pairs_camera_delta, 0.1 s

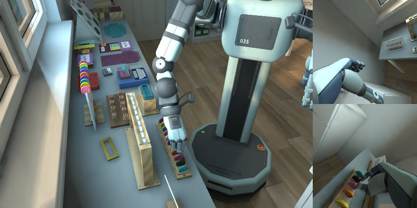R 73 145 760, 4 82 58, 21 56 -80, 2, tips 13 29 104, 13 50 105, 5 37 63, -9 33 55. L 348 -28 546, 3 79 62, 39 -58 72, 81, tips 13 10 103, 18 -89 104, 3 -89 105, -11 -90 102. Base. Camera 1395, -3 -79 -62

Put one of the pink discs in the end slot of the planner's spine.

R: position x=+0 y=+2 z=+3 rotation rx=-0.1 ry=+0.0 rz=+0.1 grip=+1 thumb thumb_x=+0 thumb_y=+0 thumb_z=+0 index index_x=+0 index_y=+0 index_z=+0 middle middle_x=+0 middle_y=+0 middle_z=+0 ring ring_x=+0 ring_y=+0 ring_z=+0 | L: position x=+0 y=+0 z=+0 rotation rx=-0.1 ry=+0.0 rz=+0.0 | base forward=+0 left=+0 turn_left=+0.0
